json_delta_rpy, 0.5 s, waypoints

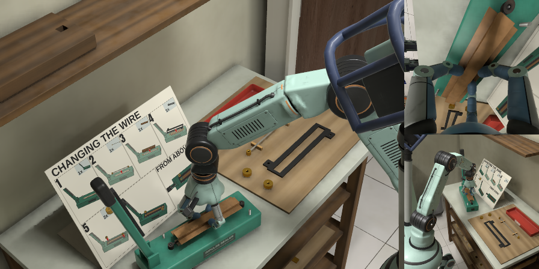R 411 271 84, 0 2 -100, 97 -23 -1, 27, tips 0 -24 132, 17 11 131, -17 11 131. Base. Camera -242 953 1214, 51 -54 -67, -75 -66 -4

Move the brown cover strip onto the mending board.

{"arm": {"position": {"x": -31.5, "y": -196.6, "z": 14.7}, "rotation": {"roll": -0.4, "pitch": -0.4, "yaw": 5.9}, "grip": 0.09, "thumb": {"thumb_x": 0.0, "thumb_y": 2.8, "thumb_z": -1.1}, "index": {"index_x": -1.2, "index_y": -1.9, "index_z": -1.0}, "middle": {"middle_x": 1.4, "middle_y": -1.8, "middle_z": -0.9}}, "base": {"forward": -0.1, "left": 0.2, "turn_left": 0.0}}
